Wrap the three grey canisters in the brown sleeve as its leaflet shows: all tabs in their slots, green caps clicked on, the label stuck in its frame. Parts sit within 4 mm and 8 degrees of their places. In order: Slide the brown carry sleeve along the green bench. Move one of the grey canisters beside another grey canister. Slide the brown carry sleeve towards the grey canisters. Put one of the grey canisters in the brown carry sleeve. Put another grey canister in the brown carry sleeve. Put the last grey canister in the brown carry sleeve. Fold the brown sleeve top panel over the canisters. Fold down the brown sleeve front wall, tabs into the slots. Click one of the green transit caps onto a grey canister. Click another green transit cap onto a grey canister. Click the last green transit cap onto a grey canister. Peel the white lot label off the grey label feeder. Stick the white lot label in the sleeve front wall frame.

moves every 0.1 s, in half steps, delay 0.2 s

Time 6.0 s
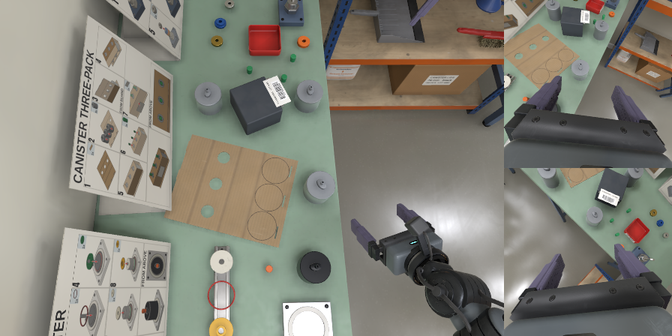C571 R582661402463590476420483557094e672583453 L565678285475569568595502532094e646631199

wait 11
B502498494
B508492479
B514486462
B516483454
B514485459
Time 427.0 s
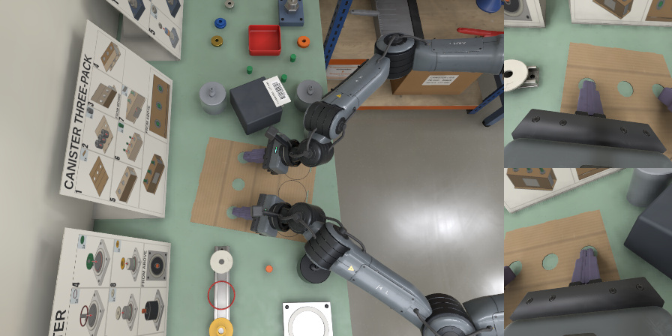C571 R500732337425564516521500598000e594692393 L493732297426564520526500597000e602696232

R538508493499500492500 L531508495498502490500
R537508495499500492500 L528508495498502490500
R534508495499502492500 L527508497498502493500
R532508494498502493500 L525508495498502493500
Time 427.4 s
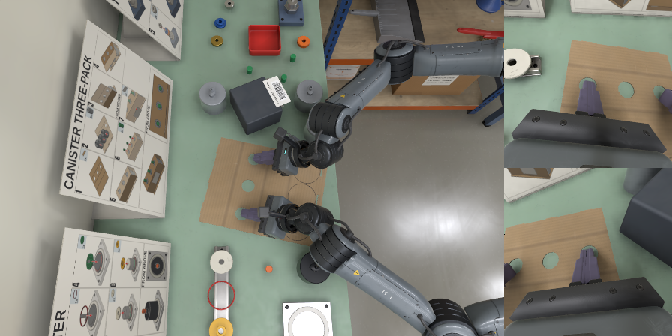C571 R507732335428568516521500598000e596696391 L498732296430568520527500596000e603697230

R528508495498500493500 L524508497
R521508497 L520506499498500496500
R514508499 L514508499498500496500
R508506499 L507506501
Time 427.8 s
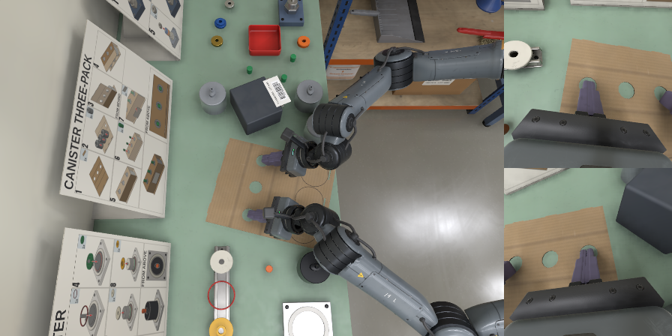C571 R512732334431571515522500598000e597700389 L503732296432571520528500596000e604698228

R500496500 L500496503
R494486500500500497500 L493484505
R492472501 L490470505
R491460498e509530463 L490462502
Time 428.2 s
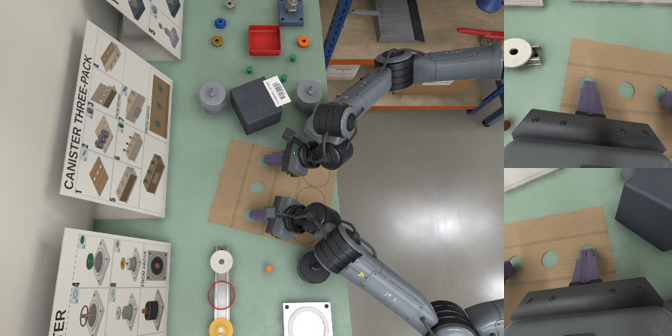C571 R513732334432572515522500598000e597700388 L503732296433572519528500596000e604697229

R496458499e524560442 L496462502e493490508
R502466501e524554442 L500460500
R502474504e516530461 L502472501
R499488504e506512484 L497486500
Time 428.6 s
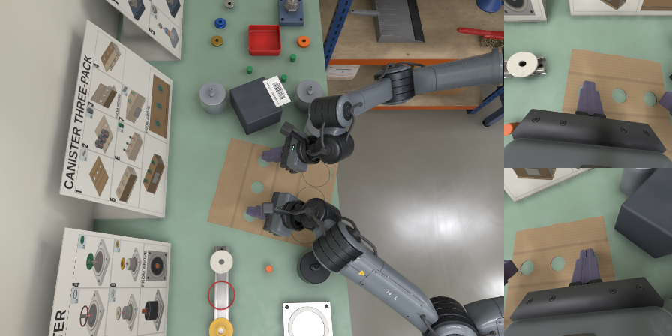C571 R512724334432572515521500598000e598705380 L502724296433572520528500596000e602694231

R497496503e501502498
L500500500
hold
hold
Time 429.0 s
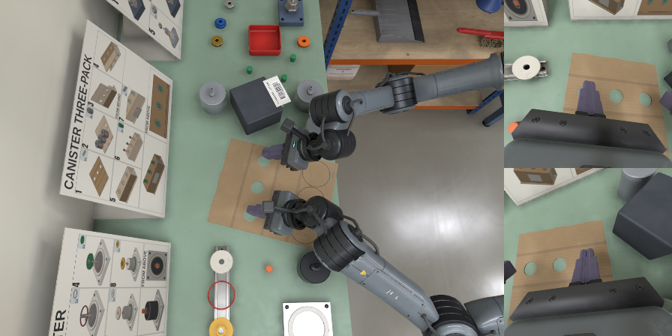C571 R511721335432572515522500598000e600709375 L502721296433572520528500596000e601693232

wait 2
L500498500
R500490500e501488498 L500488500e500488500
R500472500e500472497 L500472500e500472500
R498456499e501464493 L500458500e500460500
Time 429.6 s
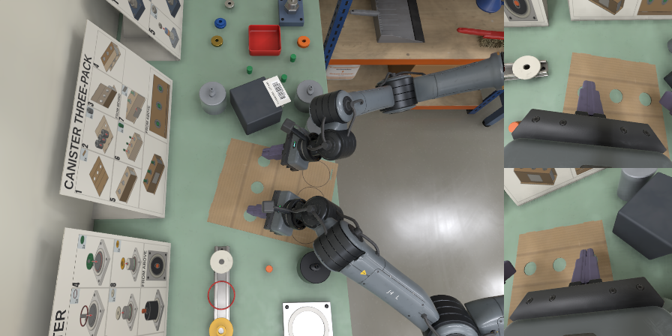C571 R511721335432572515522500598000e600709375 L502721296433572520528500596000e601692232

R500454500e504464490 L500454500e500458500
R502460501e503462497 L500460500e500460500
R501474498e499460513 L500474500e503468500
R500490500
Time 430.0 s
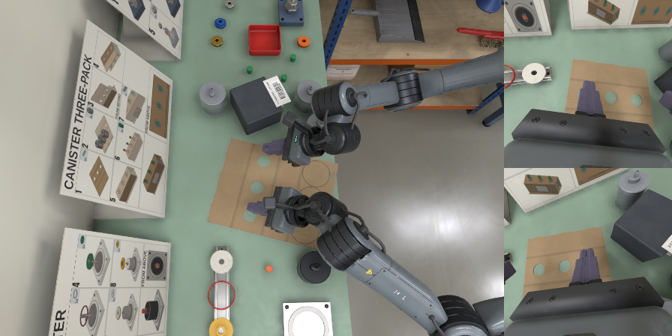C571 R511712335432572515522500598000e600702373 L502712296433572520528500596000e601685232

hold
hold
hold
hold
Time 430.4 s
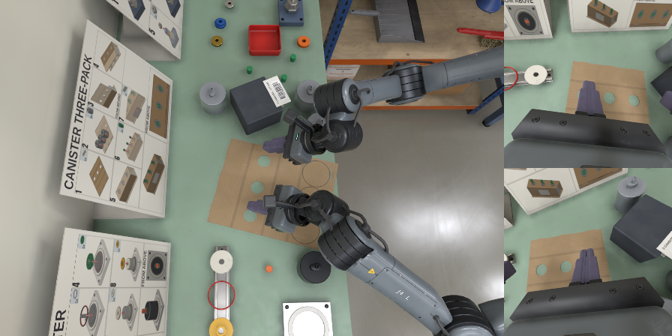C571 R512710335432572515522500598000e600698375 L502710296433572520528500596000e601681232

R498498499 L498498499
R499500492 L501500493 B500500498
R499500483500498500500 L503500481500498500500 B500500494
R497500473500496500500 L504500471500496500500 B500500490
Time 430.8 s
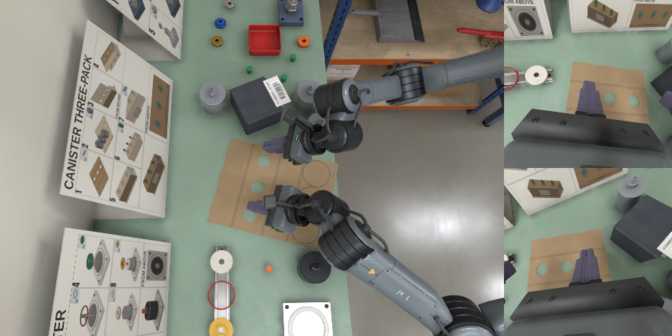C571 R511710334432572515522500598000e600697375 L502710296433572520529500596000e601681231

R496500468500494500500 L503500466500494500500 B500500486
R495500461500492500500 L504500459500492500500 B500500483
R494500455500492500500 L504500453500492500500 B500500481
R495498451500492500500 L505500449501492498500 B500500480
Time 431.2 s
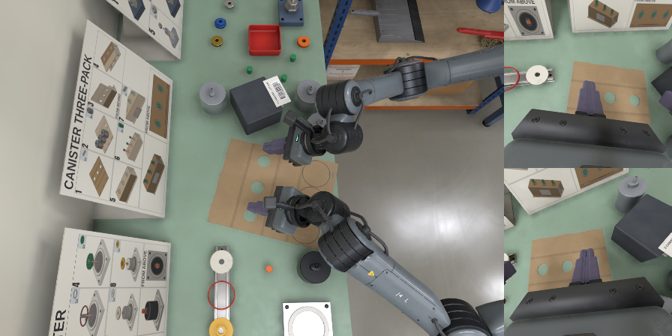C571 R511710334432572515522500598000e601694378 L502710296433572519528500596000e599682230

R495500448498492499500 L506500447500492500500 B500500479
R495500451500492500500 L506500447500492500500 B500500479
R495500454500492500500 L507500450500492500500 B500500480
R496498456500492500500 L505500454500492500500 B500500482
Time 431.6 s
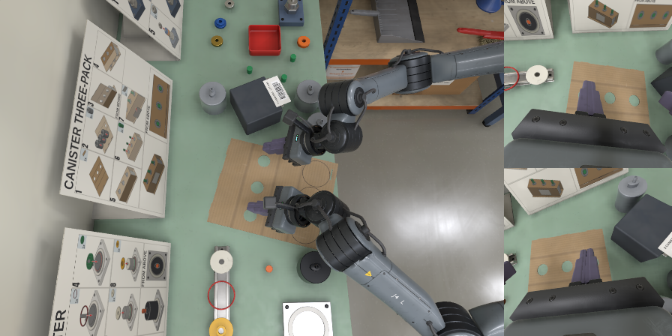C571 R511710334433572516522500597000e602691380 L502710296433572520528500596000e597683229

R496500462500492500500 L503500460500494500500 B500500485
R496500468 L502500467500496500500 B500500487
R498500477499496502500 L503500476500496500500 B500500490
R499500486 L501500487 B500500494
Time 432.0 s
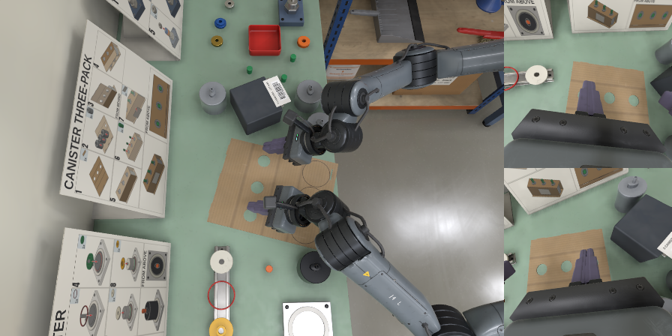C571 R511710335432572516522499598000e604687381 L502709296433572520528500596000e595684227

hold
hold
hold
hold
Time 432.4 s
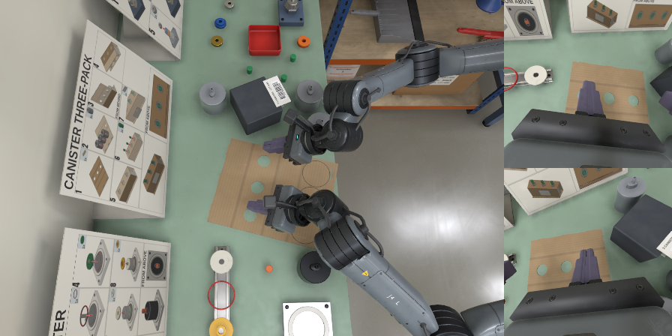C571 R511710335432572515522500598000e605686382 L502710296433572520529500596000e594684227

hold
R514482499500500500515e509520484 L515494476502508501510
R531462498500500500534e519542460 L529486451502516504513
R542452494e527554436 L542482431503522505500
R543450500500500500540e533556423 L547480425505526507520
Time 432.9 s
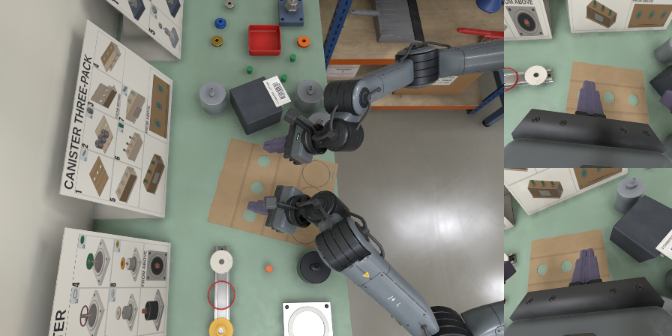C571 R512708335432572515522500598000e605688381 L503709295433571522531499595000e595684224

R534458506500500500540e533544435 L549478423505526507500
R524472505503502500527e523528459 L549478423505526507522
R513484503503502500500e511514481 L547478425505528507500
L547478422505528507507
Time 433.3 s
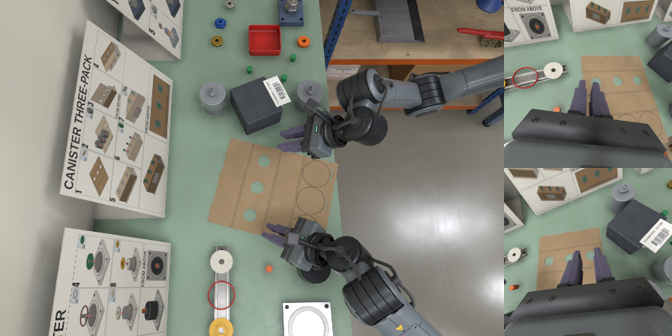C571 R522697335432572514521501598039e613700365 L514704277435567537549499587026e610685200

L547478425505526507500
L545480430503524505503
L536484444502520504500
L526488459503514503500
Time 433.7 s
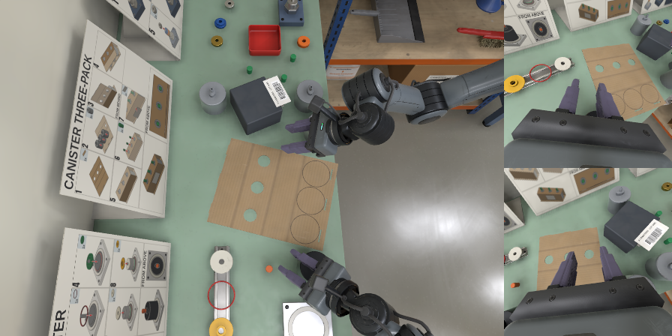C571 R523696335432572515522500598044e613701364 L524699260441562551565500576037e625679184

L513494479
hold
hold
hold
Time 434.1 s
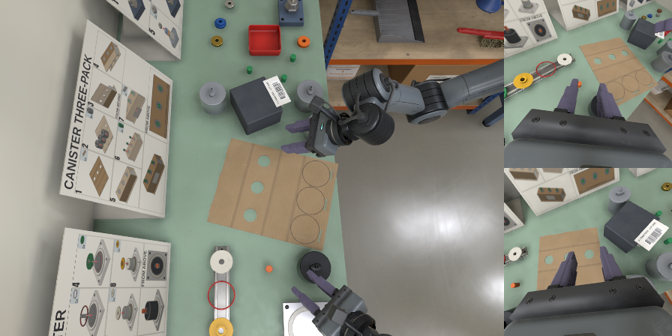C571 R523696335432572515522500598044e613701364 L529697252444560557571500570037e630676180

hold
R498494499500500503500
R494480498499498507500 L500500500
R490460496500496516500
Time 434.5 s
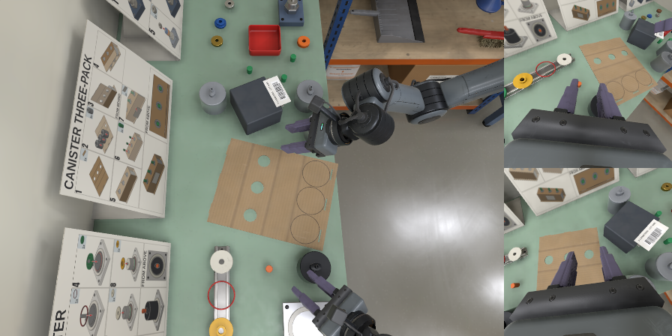C571 R523696335432572515522500598044e613701364 L529697253444560557571500570037e630676180

R487440494500494521500
R486426488500490527500
R490420481501486530500
R497420476502482531500
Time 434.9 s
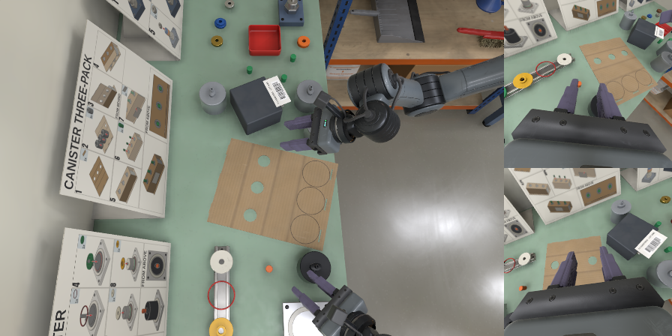C571 R520685334423562513518503598044e609696372 L529697253444560557571500570037e630676180

R507428474505476528500
R515444476506474524500e483434589
R526466480505472518500e489422597
R532492491508472509500e498418599
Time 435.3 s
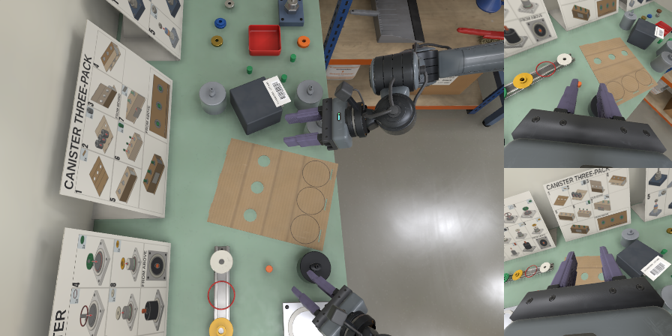C571 R520670329411545504505503600044e606688384 L529697253444560557571500570037e630676180

R537520506510474501500e509418599
R541542526511476491500e521418598
R547560544510480482500e530422596
R551572560510486477500e540426588
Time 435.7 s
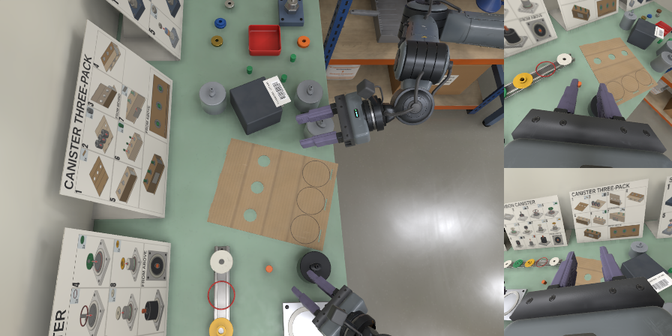C571 R527668327408537488486496599044e605670406 L529697253444560557571500570037e630676180

R554578571507494471500e543434578
R558574577504498469500e547442568 Le499502502
R557568574502500470500e549454559
R555562567501504472500e543466545
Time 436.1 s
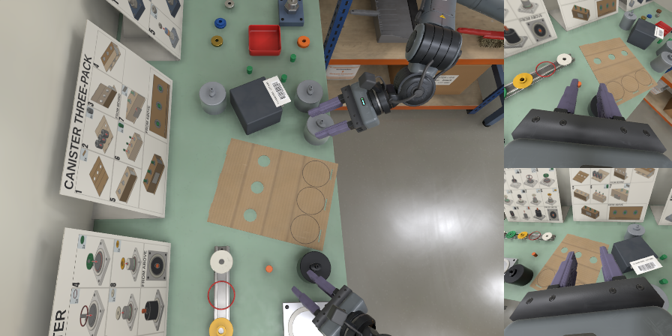C571 R538683339417552482475493596044e613654425 L529697253444560557571500570037e630676180

R549546556500504476500e535468536
R538536541499504480500e532474528
R527524527498504487500e520486517
R512512513500502494500e509498508 L500500500
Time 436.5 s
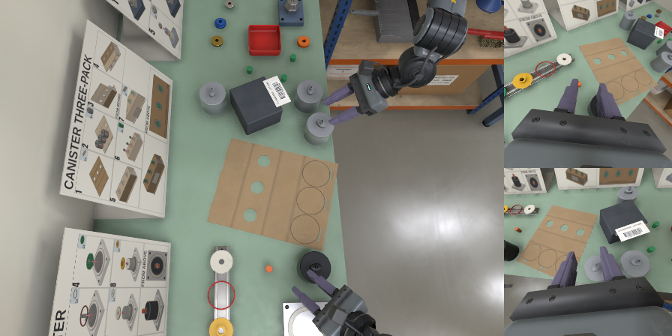C571 R551697355430569484476498597044e625645437 L529697253444560557571500570037e630677180

R503504503e502500501
Re498500499
hold
hold
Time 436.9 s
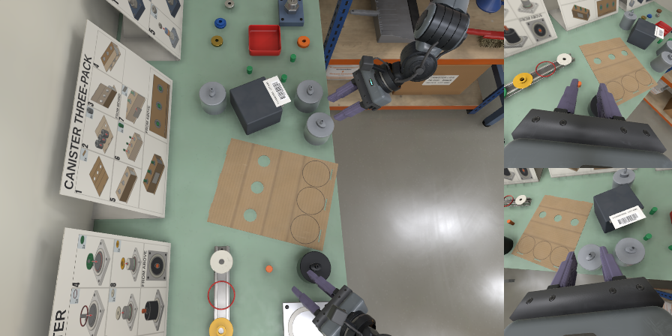C571 R553699358432572484477500597044e626644438 L529697253444560557571500570037e630677180

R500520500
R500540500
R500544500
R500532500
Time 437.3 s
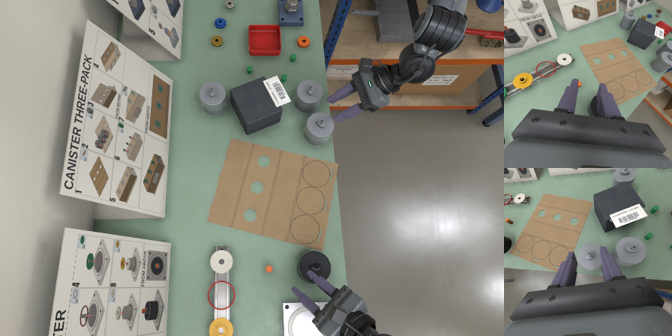C571 R553702358432572484477500597044e626645438 L529697253444560557571500570037e630676180

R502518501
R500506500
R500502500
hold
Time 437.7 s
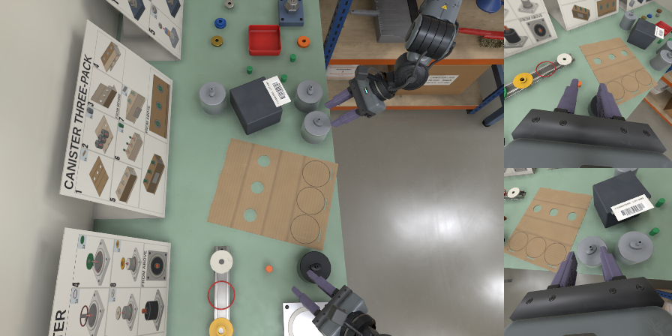C571 R554708358432572484477500597044e626649438 L529697253444560557571500570037e630676180

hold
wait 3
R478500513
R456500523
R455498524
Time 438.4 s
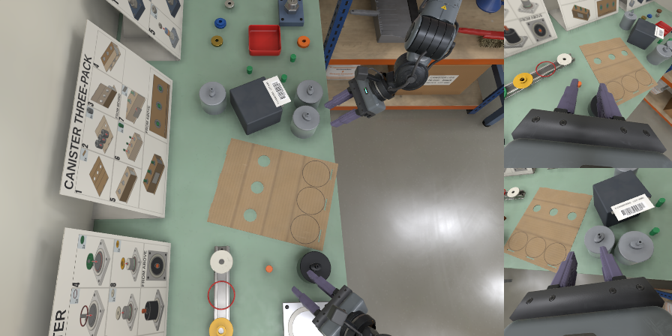C571 R554708358432572484477500597044e626650438 L529697253444560557571500570037e630676180

R464498519
R481500510
R495500503 L500500500500502500500
hold
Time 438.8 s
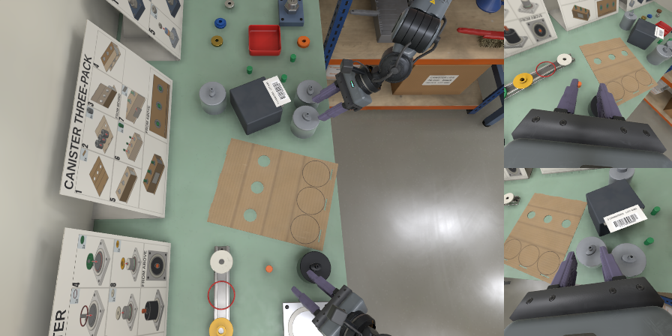C571 R545708362432572484477500597044e627651439 L529697253444560557571500570037e630676180

hold
hold
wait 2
R483512495500500500487e488498492
R467524492500500500480
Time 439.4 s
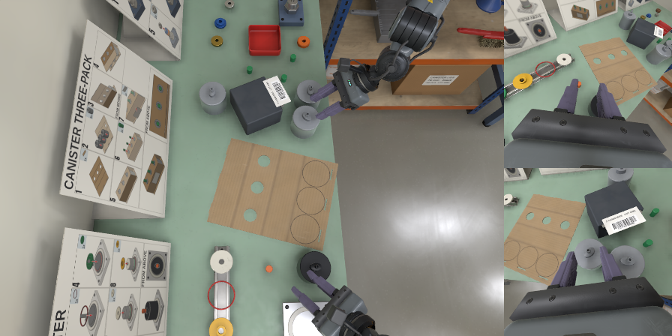C571 R544708363432572484477500597044e627651439 L529697253445560557572500569037e630676180

R467526492
R478522494
R490512496
R497504500
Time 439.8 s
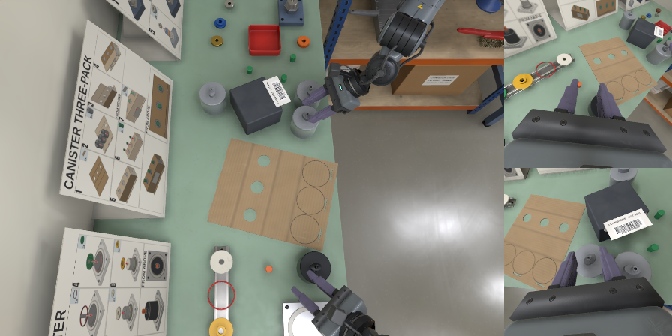C571 R538713361432572484477500597030e624652436 L529697253445560557572500569037e630677180

hold
R500500500500500500476
hold
hold
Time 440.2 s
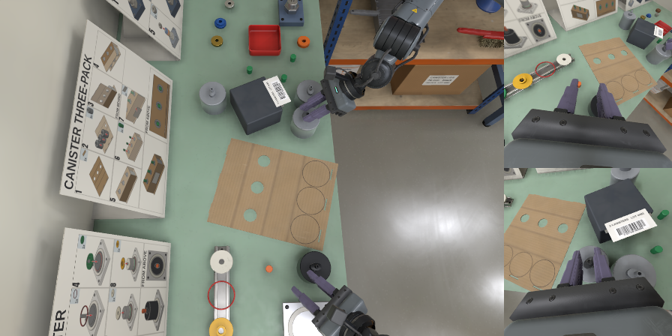C571 R537714361432572484477500597024e623653436 L529697253445560557572500569037e630677180

hold
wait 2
R500468500
R500436500
R499414502
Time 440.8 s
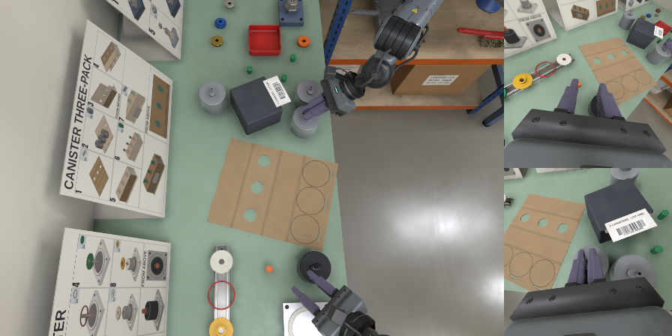C571 R538713361432572484477500597008e623652436 L529697253445560557572500569037e630677180

R498406496 L500500500
R499416470500494500500
R499436441500488500500e474460466
R497464418500484500500
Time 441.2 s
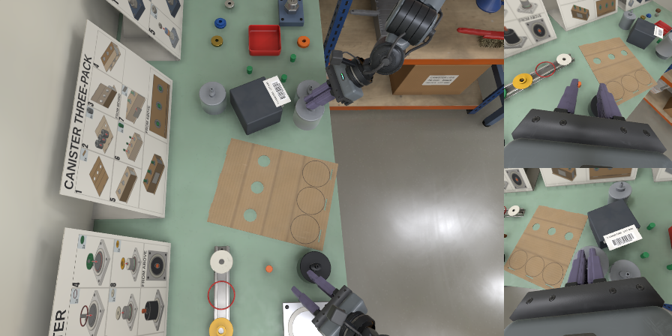C571 R537697361432572484477500597008e623645435 L529697253445560557572500569037e630677180

R498488402500480500500
R499500395500478500500
R499498395500478500500
R499498398500478500500
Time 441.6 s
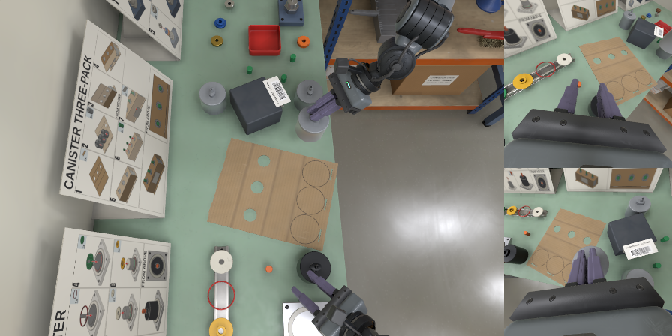C571 R537688344435572476465500594008e616639426 L529697253445560557572500569037e630677180

R500498397499478502500
R500498397499478502500e469494438
R500498397500478500500
R499498398500478500500
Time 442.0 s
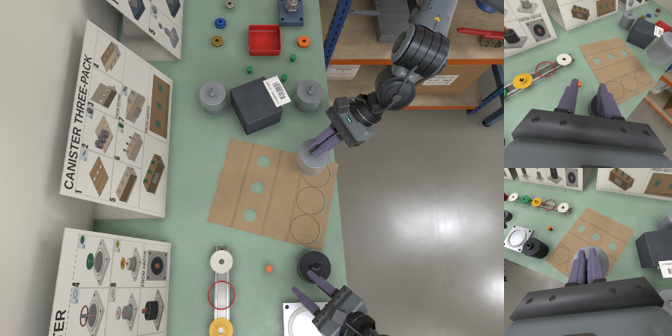C571 R537688321440572466450500587008e607640413 L529697253445560557572500570037e630677180

R500502399500480500500
R501506402499480502500
R500516412499482502500
R500538442500488500500
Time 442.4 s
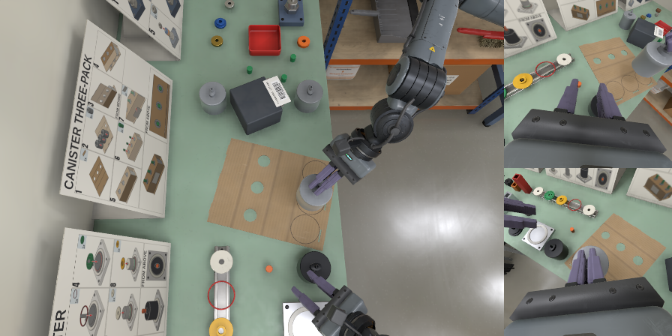C571 R536688296447572455435500576008e600639394 L529697253445560557572500570037e630677180

R501558474500494500500
R500568494
R500568500
R502560501
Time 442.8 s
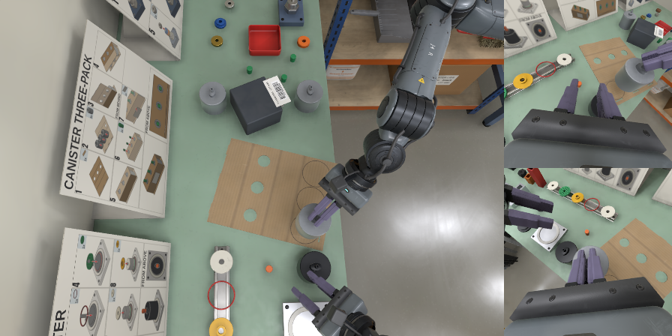C571 R536696285451572451430500571008e598643388 L529697252445560557572500569037e630677180

R500548503
R500528503
hold
R500500500
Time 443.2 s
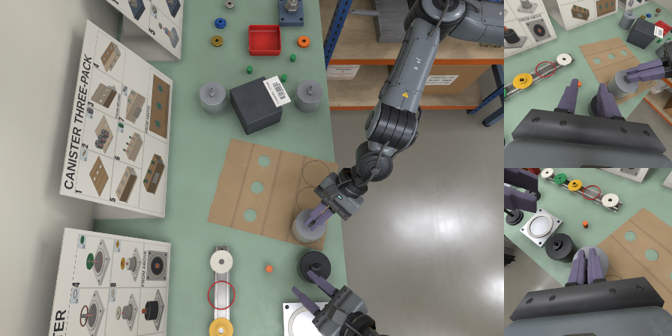C571 R536710285451572451429500571008e598652388 L529697253445560557572500569037e630677180

hold
hold
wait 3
R500512500
R500522500500500500520
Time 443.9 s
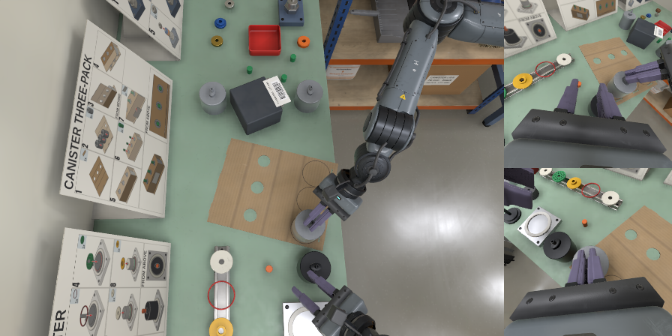C571 R536710285451572451429500571008e598652388 L529697253445560557572500569037e630677180

R500516500
hold
R499500502
hold
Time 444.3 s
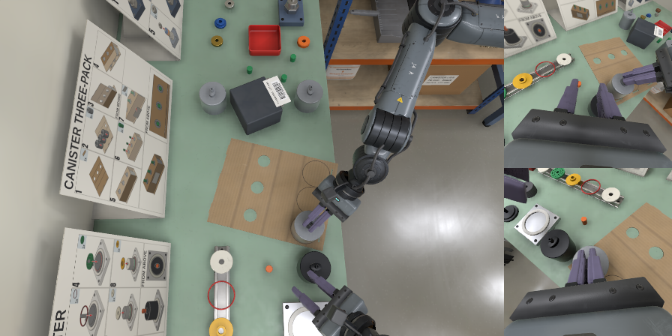C571 R537713285451572451429500571008e598653388 L529697253445560557572500569037e630677180

hold
hold
hold
R509474511
R520450528500502500500
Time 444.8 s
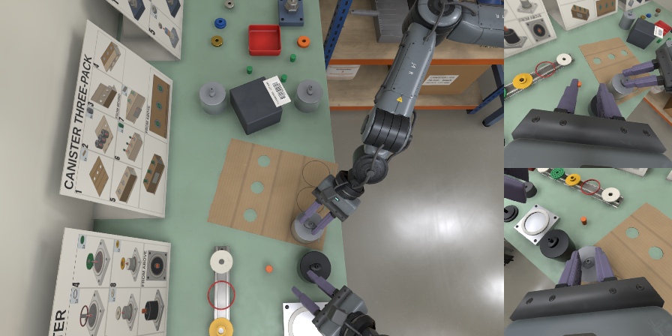C571 R536713285451572451429500571028e598653388 L529697253445560557572500569037e630677180

R521452558500508500500
R517472581500514500504e519476567
R512488596500518500500
R508500603501520498505
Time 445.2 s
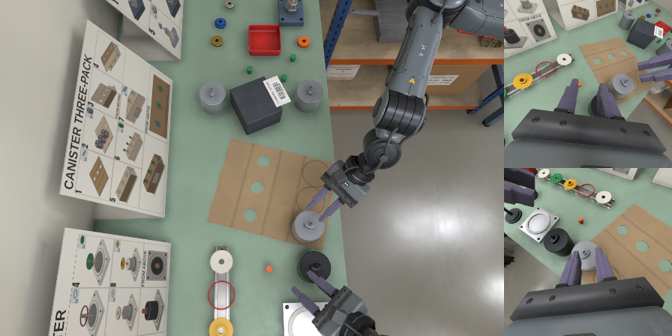C571 R540705294448572453433500574028e599649395 L529697252445560557572500569037e630677180

R505504603500520500500
R507508602500520500500
R508508603501520498500
R507506604500520500504
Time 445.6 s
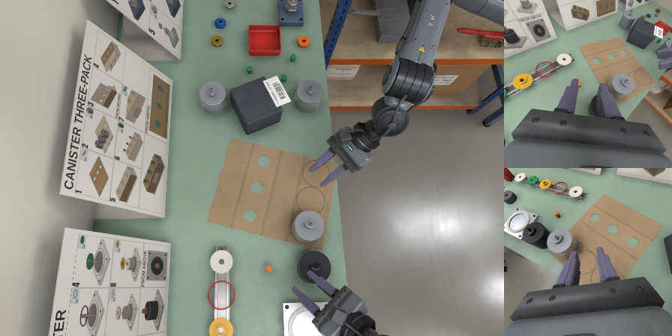C571 R542705317442572461444500583033e606648412 L529697253445560558572500569037e630677180

R505506603500520500500e543498564
R507506602500522500500e545494558
R507504602500522500500
R508506603501520498504
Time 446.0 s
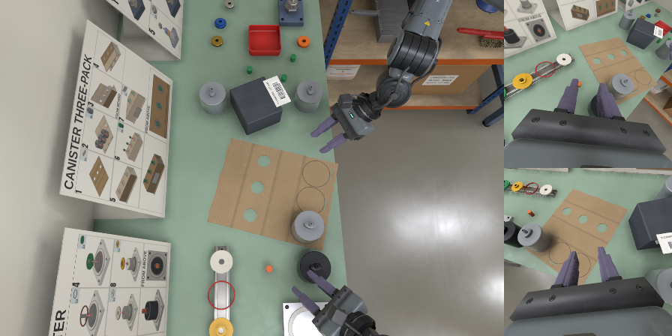C571 R544706339437572471458500591037e615648427 L529697253445560558572500569037e630677180

R507506604501520498500
R507506604500520500500
R508506600500520500500
R508506594500520500503
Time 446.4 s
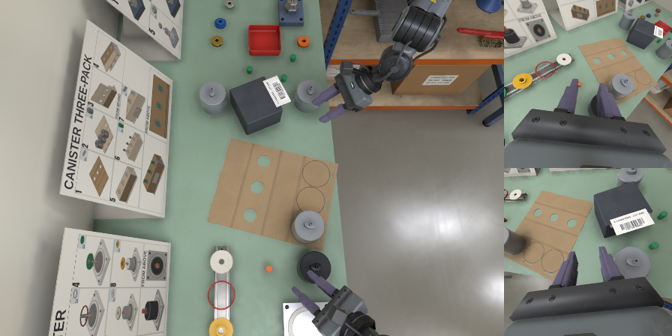C571 R546707362433572481473500596041e627649439 L529697253445560558572500569037e630677180

R505504576500516500500e542498528
R505502555500512500500e531494519
R502500528
R501502508
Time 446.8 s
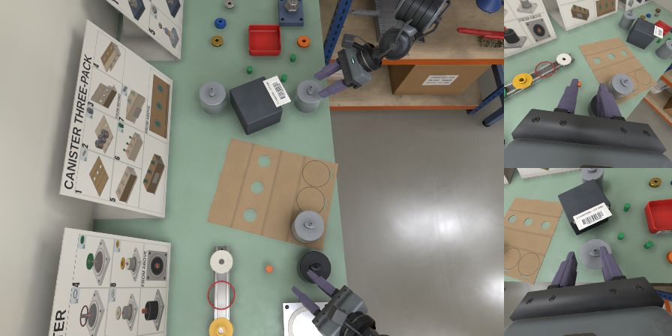C571 R548708382431572491486500599044e640650448 L529697253445560558572500569037e630677180

hold
hold
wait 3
R481512497500500500487
R466524497500500500480
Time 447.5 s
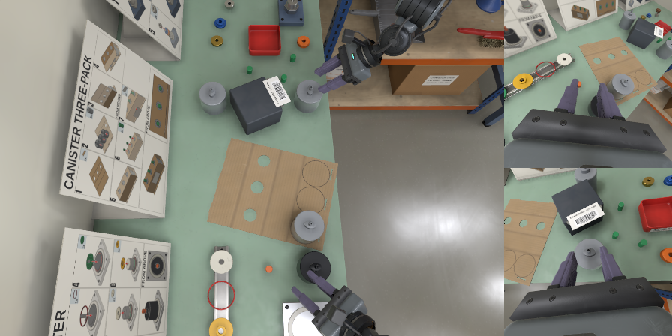C571 R548708383431572491487500599044e641650449 L529697253445560557572500569037e630677180

R467526495
R477520496
R489512498
hold
